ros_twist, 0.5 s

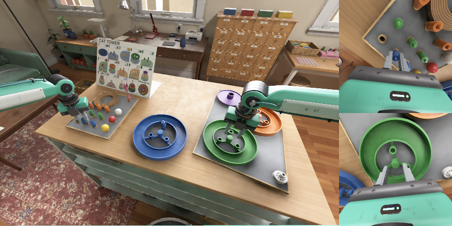R 492 -272 73, 1 1 -100, -44 -90 -1, 42. L 595 427 40, 0 1 -100, 34 -94 0, 17. Base. Camera 136 0 558, 70 0 -71, 0 -100 0

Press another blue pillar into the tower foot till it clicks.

right_twist: {linear: {x: 0.000, y: 0.000, z: 0.000}, angular: {x: 0.00, y: 0.00, z: 0.00}}
right_gripper: {position: 0.042}
left_twist: {linear: {x: -0.002, y: -0.010, z: 0.056}, angular: {x: 0.00, y: 0.00, z: 0.00}}
left_gripper: {position: 0.000}
cmd_vel: {linear: {x: 0.000, y: 0.000}, angular: {z: 0.000}}
